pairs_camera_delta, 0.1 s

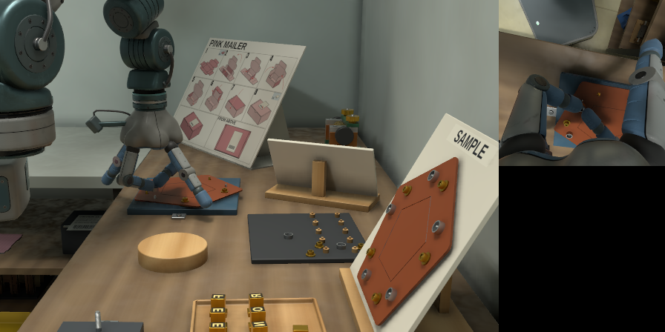R -172 53 1113, 0 97 26, 57 -21 79, 6, tips 0 -12 127, 120 0 142, 0 13 127, -119 0 142. Base. Camera 358, 0 -97 -26

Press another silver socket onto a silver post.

position x=+1 y=+8 z=+1 grip=-1 thumb thumb_x=+0 thumb_y=+1 thumb_z=+0 index index_x=+0 index_y=+0 index_z=+0 middle middle_x=+0 middle_y=-1 middle_z=+0 ring ring_x=+0 ring_y=+0 ring_z=+0 | base forward=+0 left=+0 turn_left=+0.0
